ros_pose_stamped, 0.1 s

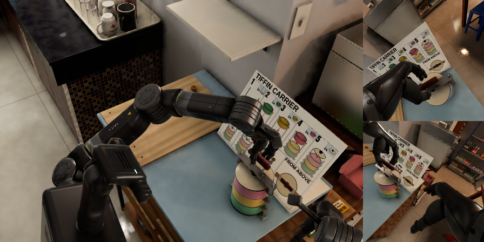R 585 -229 256, -11 27 -96, 92 39 0, 96, tips 15 -12 123, 21 106 124, 4 106 125, -13 107 122, -28 104 102. L 609 5 240, -14 -8 -99, -98 -16 15, 37, tips 15 -21 124, 24 -72 126, 7 -72 126, -10 -40 61, -22 -39 56. Base. Camera 111 -484 1088, 30 62 -73, 90 -43 1
right_pose: {position: {x: 0.5851, y: -0.2285, z: 0.2556}, orientation: {x: -0.544, y: -0.826, z: -0.082, w: 0.122}}
right_gripper: {position: 0.0960}
right_thumb: {thumb_x: 0.0149, thumb_y: -0.0120, thumb_z: 0.1231}
right_index: {index_x: 0.0211, index_y: 0.1056, index_z: 0.1242}
right_middle: {middle_x: 0.0040, middle_y: 0.1063, middle_z: 0.1253}
right_ring: {ring_x: -0.0125, ring_y: 0.1067, ring_z: 0.1216}
right_little: {little_x: -0.0281, little_y: 0.1044, little_z: 0.1022}
left_pose: {position: {x: 0.6088, y: 0.0047, z: 0.2404}, orientation: {x: 0.761, y: -0.644, z: -0.026, w: 0.074}}
left_gripper: {position: 0.0366}
left_thumb: {thumb_x: 0.0148, thumb_y: -0.0207, thumb_z: 0.1244}
left_index: {index_x: 0.0241, index_y: -0.0722, index_z: 0.1257}
left_middle: {middle_x: 0.0069, middle_y: -0.0723, middle_z: 0.1257}
left_ring: {ring_x: -0.0100, ring_y: -0.0403, ring_z: 0.0614}
left_little: {little_x: -0.0220, little_y: -0.0393, little_z: 0.0558}
base: {forward: 0.0000, left: 0.0000, turn_left: 0.000}

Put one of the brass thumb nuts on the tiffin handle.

right_pose: {position: {x: 0.5850, y: -0.2285, z: 0.2558}, orientation: {x: -0.544, y: -0.826, z: -0.082, w: 0.122}}
left_pose: {position: {x: 0.6096, y: 0.0049, z: 0.2503}, orientation: {x: 0.761, y: -0.644, z: -0.027, w: 0.074}}
left_gripper: {position: 0.0377}
left_thumb: {thumb_x: 0.0148, thumb_y: -0.0197, thumb_z: 0.1244}
left_index: {index_x: 0.0241, index_y: -0.0725, index_z: 0.1257}
left_middle: {middle_x: 0.0059, middle_y: -0.0733, middle_z: 0.1257}
left_ring: {ring_x: -0.0100, ring_y: -0.0403, ring_z: 0.0634}
left_little: {little_x: -0.0209, little_y: -0.0393, little_z: 0.0573}
base: {forward: 0.0001, left: -0.0001, turn_left: 0.000}
